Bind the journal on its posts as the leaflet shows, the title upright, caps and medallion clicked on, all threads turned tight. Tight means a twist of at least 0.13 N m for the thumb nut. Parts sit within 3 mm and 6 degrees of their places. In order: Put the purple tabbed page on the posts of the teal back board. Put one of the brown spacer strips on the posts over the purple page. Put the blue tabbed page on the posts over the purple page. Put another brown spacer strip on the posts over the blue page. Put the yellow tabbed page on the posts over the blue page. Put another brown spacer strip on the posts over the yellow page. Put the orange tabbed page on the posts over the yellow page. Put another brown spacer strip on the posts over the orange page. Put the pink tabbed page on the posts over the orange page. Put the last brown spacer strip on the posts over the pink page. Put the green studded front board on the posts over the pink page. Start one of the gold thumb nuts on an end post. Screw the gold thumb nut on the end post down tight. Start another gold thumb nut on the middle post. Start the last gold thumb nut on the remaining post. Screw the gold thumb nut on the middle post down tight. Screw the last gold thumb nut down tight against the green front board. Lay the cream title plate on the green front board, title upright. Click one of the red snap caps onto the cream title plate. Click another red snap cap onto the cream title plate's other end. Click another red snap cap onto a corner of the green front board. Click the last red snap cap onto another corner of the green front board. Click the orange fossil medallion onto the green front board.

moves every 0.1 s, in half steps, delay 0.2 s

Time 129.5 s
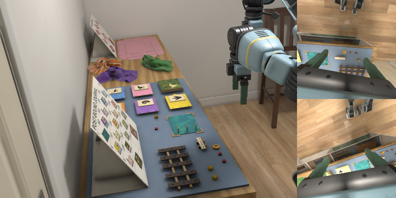C526 R597615590500600500498500400110e646556650 L567632518500600500497500400110e590590446

hold
B500499501
B502497502
B503493504
B505490507
B506487509
B508484511
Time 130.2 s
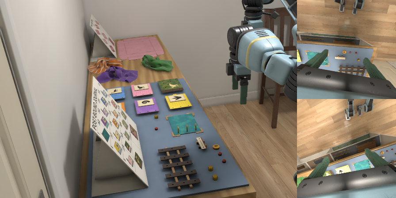C526 R596615591500600500499500400110e643556652 L566632519500600500498500400110e590590447

B509480513
B510477515
B512475517
B513473518
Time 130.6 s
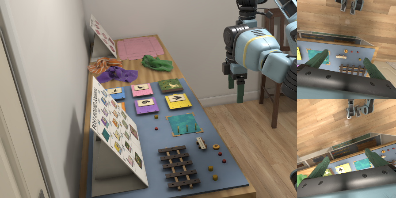C526 R591615595500600500502500400110e638556657 L564632522500600500501500400110e590590450

B514471520
B515469521
B516467522
B517465523
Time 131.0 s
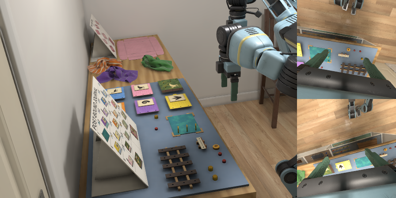C526 R581615602500600500508500400110e621556668 L558632528500600500507500400110e588590459

B518464525
B518463526
B518462526
B519462526
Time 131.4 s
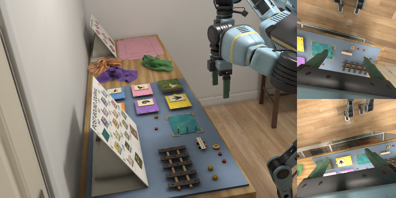C526 R568615610500600500516500401110e603556679 L551632534500600500515500401110e586590467

B519462526
B518462526
B518462525
B518462525
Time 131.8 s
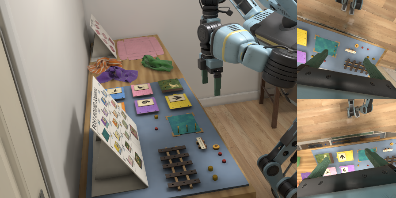C526 R556615616500600500522500403110e589556686 L544632539500600500521500402110e584590474

B518464525
B517465524
B516467522
B515468521
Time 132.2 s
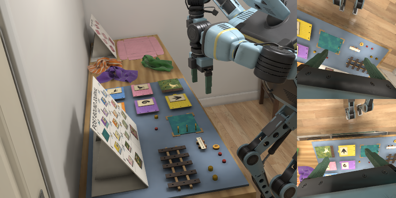C526 R540615623500600500531500405110e564556696 L535632545500600500530500405110e580590485

B514470520
B513472519
B512475517
B511478515
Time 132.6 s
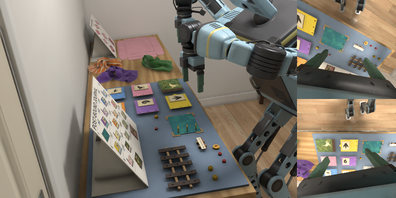C526 R529615627500600500536500407110e551556701 L528632549500600500535500406110e577590490

B510480513
B508483512
B506486510
B505490507
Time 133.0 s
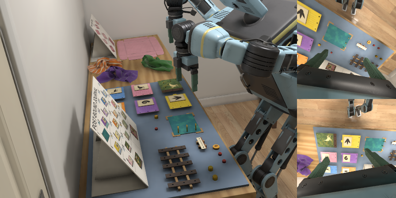C526 R519615630500600500541500409110e536556705 L522632552500600500540500408110e574590496

B504493504
B502496502
hold
hold
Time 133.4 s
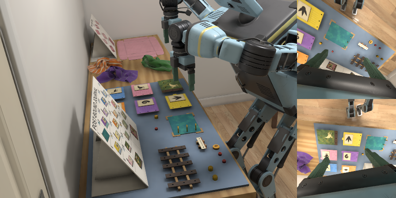C526 R515615631500600500543500410110e532556706 L520632553500600500542500409110e573590498

hold
hold
hold
hold
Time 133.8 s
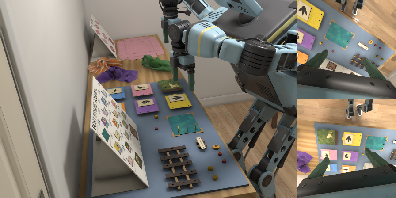C526 R515615630500600500543500410110e532556706 L520632553500600500542500409110e573590498

hold
hold
R498500502
R494498504500502500500
R491496509498506502500
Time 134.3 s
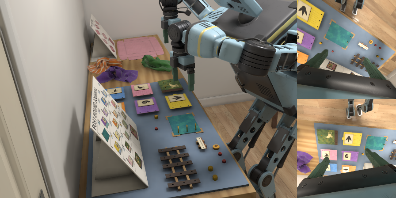C526 R515615631500600500543500410110e532557706 L520632553500600500542500409110e573590498

R487494515496508502500
R482492522496510502500e514506521
R476490528496514504500e518504525
R473490532494516504500e519510531
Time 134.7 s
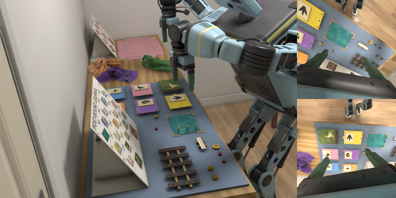C526 R512614634499600498538499407110e534558709 L520632553500600500542500409110e573590498

R471490539492518505500e519518536
R468492543492518505500e521520538
R468492549492520503500e524524540
R466494553490522503500e524530542
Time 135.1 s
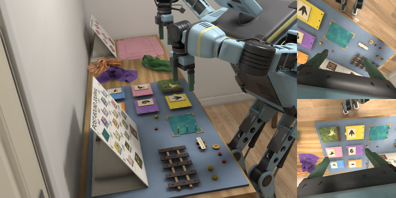C526 R505612642495600493525495403110e538561717 L520632553500600500542500409110e573590498

R467498555488524503500e522536544
R467502557488524501500e520540544
R469508559488522499500e520546542
R471514557488522499500e518552541
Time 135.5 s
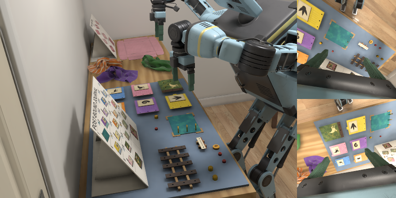C526 R498611654492599486508486401110e543569727 L520632553500600500542500409110e573589498

R473518555486522497500e511558537
R472526551486520495500e507562534
R474534542486518495500e502566528
R475540532487516493500
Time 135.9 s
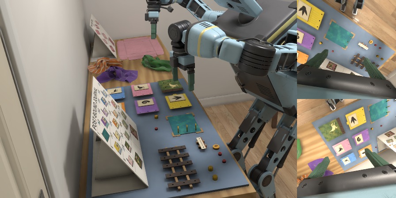C526 R492616666491597476492476403110e546582736 L520632553500600500542500409110e573589498

R476544522487512491500
R477548510487510491500e481574508
R476550498489506491500e474572500
R477550486491504491500e465564491
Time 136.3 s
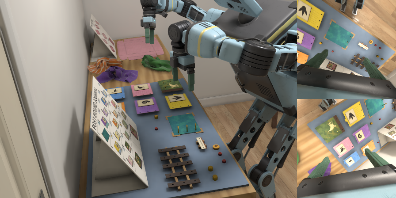C526 R487625671494594467480466408110e543599739 L520632553500600500542500409110e573590498

R478550476493500491500e463564487
R481546465495498492500e456558478
R480542456497496492500e453548472
R481536445499492494500e449536464
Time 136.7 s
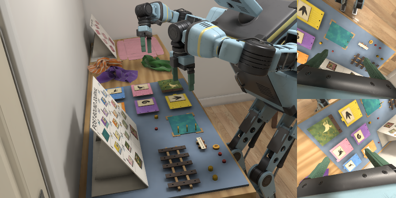C526 R482635667500592462478463410110e538609737 L520632553500600500542500409110e573589498

R483532439502490496500e446534456
R485526437504490498500e448524454
R489524437508488499500e450512452
R490518435510486501500e447504446
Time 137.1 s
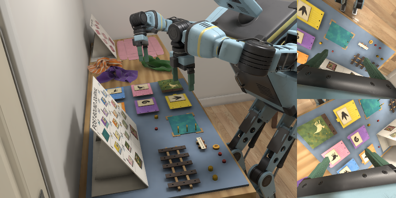C526 R479643655506592462481464409110e527619729 L520632553500600500542500409110e573590498

R492512434510486503500e451496446
R495510438512486505500e458492449
R497508444514488505500e459484447
R500508448514488505500e464482449
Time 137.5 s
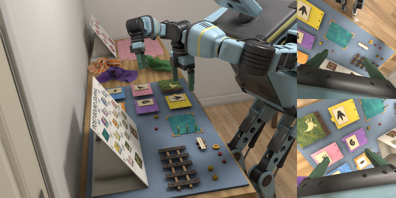C526 R477646641509595470491471405110e515620718 L520632553500600500542500409110e573590498

R500506454514488505500e470478454
R503504460514488505500e474476458
R501500464515488507500e476476456
R499500470515490507500e481478462
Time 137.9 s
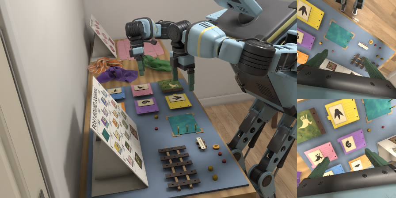C526 R476648630508598482501482402110e507616707 L520632553500600500542500409110e573590498

R500498474513492507500e485476467
R500500480510494505500e487476469
R499496484508494505500e492480479
R499498488508496505500e492486479
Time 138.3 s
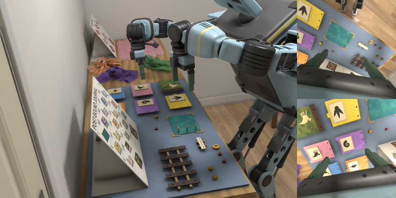C526 R476648623504600494510494401110e502609697 L520632553500600500542500409110e573589498

R499498490506498505500e495488484
R499498494504498504500e497488490
R500498496502498502500
hold
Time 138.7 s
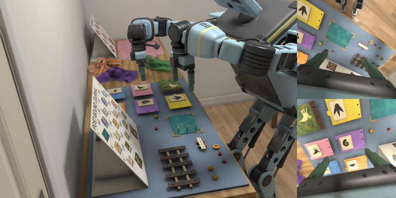C526 R476647621500600499512499401110e501606693 L520632553500600500542500409110e573589498

hold
R500504500 L497508494500458500500
R500508500500500500470 L493516487500416500460
R498516500 L488528475500402500460
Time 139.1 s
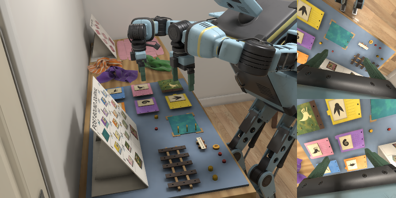C526 R476647621500600500513500401110e501606693 L520632553500600500545500411110e573589498

R498524500 L483540463500400500460e509508487
R498532500 L478556452500400500460e511516483
R500536500 L475564444500402500460e510524481
R500538500 L473570438500402500473e509524483
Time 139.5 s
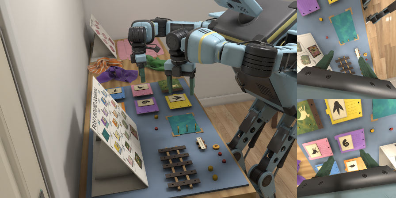C526 R476653621500600500513500401080e501608693 L516641545500600500597500474063e575592495

R498540498 L471572438500400500500
R498542500 L471570438498400502500
R500540500 L473570440498402500500
R500534500 L475562446500402500500
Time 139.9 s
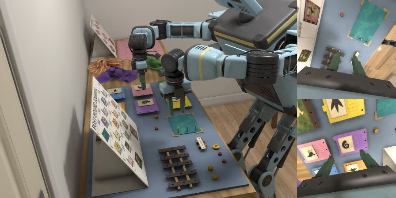C526 R476661621500600500513500401080e501612694 L509657531500600500588500548036e576598492

R498530500 L478556454500400502500
R498526500 L483544461498400502500
R500520500 L487534471498404500500e496510502
R500512500 L490522483500422500500e494502504
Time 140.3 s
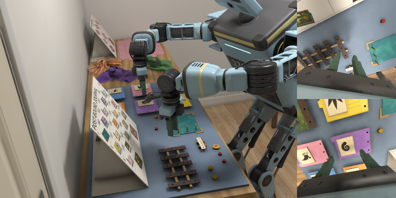C526 R475668621500600500513500401080e501615694 L504669521500600500531500595036e575604491

R500506500 L495510490500444502500
L498502496498470502500
L500502498
hold
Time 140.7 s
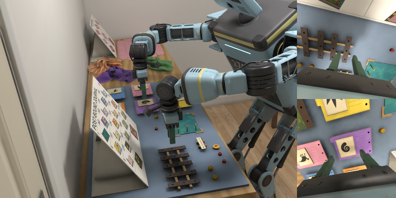C526 R476670621500600500513500401080e501616694 L503672518500600500487500599036e575605492

hold
R500500500
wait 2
R502514500
R504530500
R504540500
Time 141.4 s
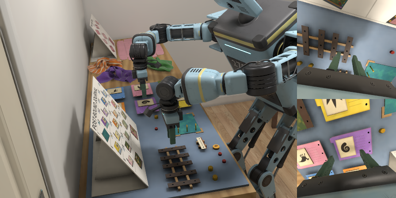C526 R476670621500600500513500401080e501616694 L503672518500600500487500599036e575605492

R504544500
R502540500502500500500e500510498
R502534500e500506498
R500522500
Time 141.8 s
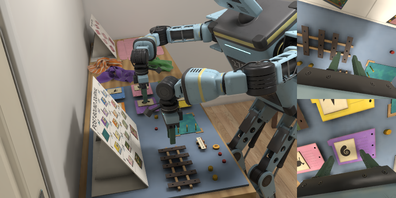C526 R477679621500600500513500401080e502620694 L503672518500600500487500599036e575605492

R500516500
R500508500
hold
R500504500500500500478
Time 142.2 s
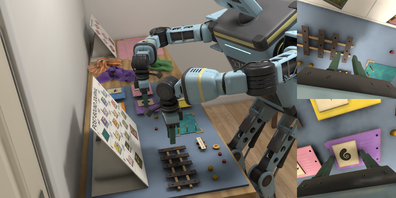C526 R477684621500600501513501401080e502621693 L503672518500600500487500599036e575605492

hold
hold
hold
hold
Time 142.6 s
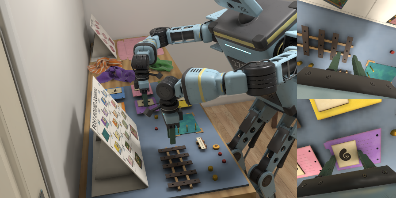C526 R476684621500600501513501401067e501621693 L503672518500600500487500599036e575605492

hold
R502496502
R502486500
R507470493
R515460487
R528466476
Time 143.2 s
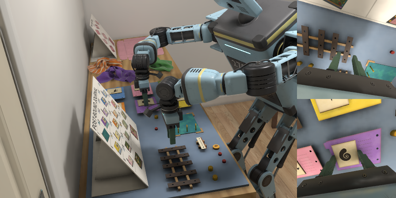C526 R477682621500600501513501401067e501620693 L503672518500600500487500599036e575605492

R541478462
R556490451
R567496442e488500459
R573500438e488500449
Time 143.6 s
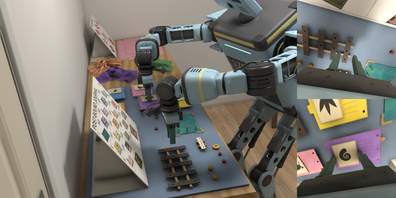C526 R484675614500600501513501401067e500619688 L503672518500600500487500599036e575605492

R573500436e487500441
R573502436e489504437
R571500438e492506434
R565500444500502498500e497506436
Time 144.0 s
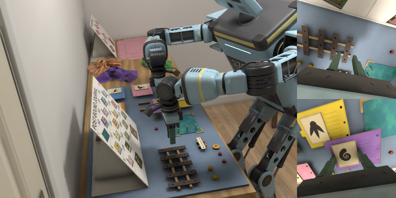C526 R498675602500600501513501401067e498619679 L503672518500600500487500599036e575605492

R558500451e499506442
R545500462e500504454
R534500471e501502464
R522500480
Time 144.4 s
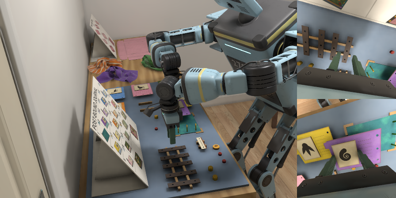C526 R514675589500600501512501401067e497620663 L503672518500600500487500599036e575605492

R511500489
R504500496
hold
hold
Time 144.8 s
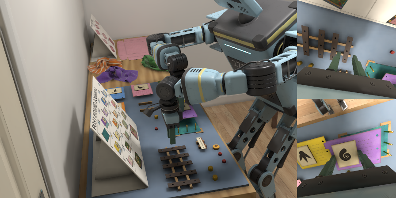C526 R518675585500600501512501401067e497620659 L503672518500600500487500599036e575605492

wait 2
R500500482 L500510500
R501500466 L500522500
R502502456500498500500 L498532500
R502502456 L498534500
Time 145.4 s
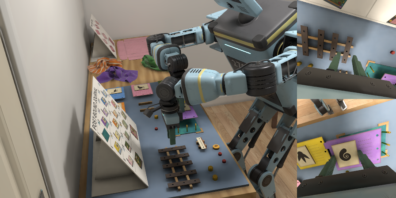C526 R518675581501600501512501401067e497621655 L503674518500600500487500599036e575606492

R501504466 L500532502
R500504478 L500526500500502500500
R501506488498498500500 L500518500
R499506494 L500512500
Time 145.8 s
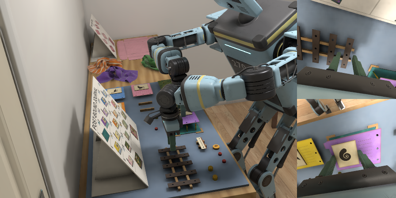C526 R518676574501600501513501401067e498621648 L503681518500600500488500599036e574609492

R500508498 L500506500
R500508500 L500502500500500500474
R500510500
R500512502
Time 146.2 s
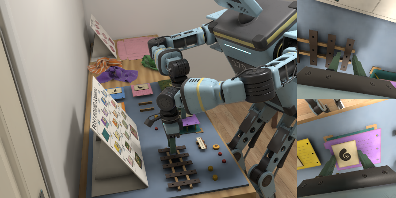C526 R518678573500600500514500401067e498622648 L503683518500600500488500599034e574610493

R500516502
R500518500
hold
R500502500
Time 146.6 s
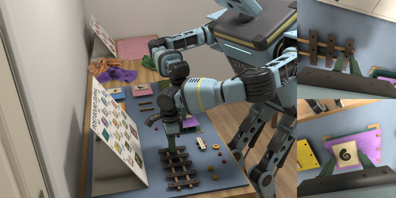C526 R518680573501600500514500401067e499623648 L503683519500600500488500599019e574610493

hold
hold
R500508500 L500494500
R500518500 L500486500
R500522500 L502472502
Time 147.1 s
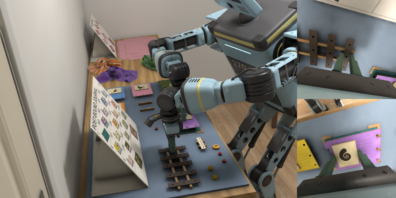C526 R518681573500600500514500401067e499624648 L503682518500600500488500599019e574610493

R500520500e500502500 L504464506
R500512500 L509470509
R500504500500500500513 L513480515
R500502500 L518490521
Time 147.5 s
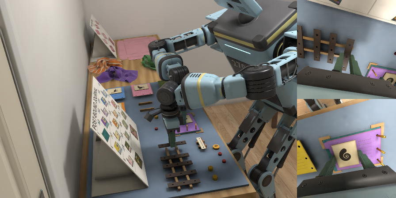C526 R518685573500600500514500401067e499625648 L504676520500600500488500599019e575607492

R500500500 L520496524
R500492500 L520500524502498500500
R500482502 L520500524
R495466506 L522500524
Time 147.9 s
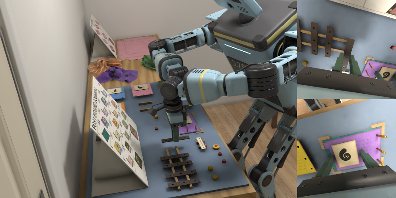C526 R518685573501600500514500401080e499625648 L508675524500600500488500599019e576605490

R485456515 L522500524
R473462530 L522500524
R460474544 L522500526e498490502
R445484557 L520502526
